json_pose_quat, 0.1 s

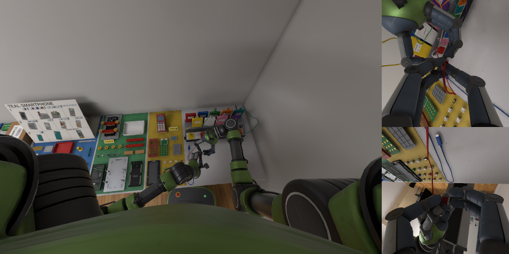R 356 -48 146, -53 38 -76, -17 -92 -34, 14, tips 0 -17 129, 12 14 130, -12 16 131. L 336 -38 158, 79 -27 -54, -61 -42 -67, 0, tips 0 4 143, 12 -9 146, -12 1 143. Base. Head 3 62. Camera 96 3 953, 47 2 -88, 5 -100 0
{"right": {"position": [0.356, -0.048, 0.146], "rotation": [0.191, -0.938, 0.033, 0.288], "gripper": 0.014, "thumb": [0.000, -0.017, 0.129], "index": [0.012, 0.014, 0.130], "middle": [-0.012, 0.016, 0.131]}, "left": {"position": [0.336, -0.038, 0.158], "rotation": [0.141, -0.709, 0.518, -0.457], "gripper": 0.000, "thumb": [0.000, 0.004, 0.143], "index": [0.012, -0.009, 0.146], "middle": [-0.012, 0.001, 0.143]}, "base": [0.000, 0.000, 0.000], "head": [0.049, 1.080]}

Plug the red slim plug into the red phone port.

{"right": {"gripper": 0.018, "thumb": [0.000, -0.018, 0.129], "index": [0.012, 0.017, 0.130], "middle": [-0.012, 0.017, 0.131]}, "left": {"position": [0.336, -0.038, 0.157], "thumb": [0.000, -0.016, 0.131], "index": [0.012, 0.014, 0.133], "middle": [-0.012, 0.012, 0.136]}, "head": [0.048, 1.079]}
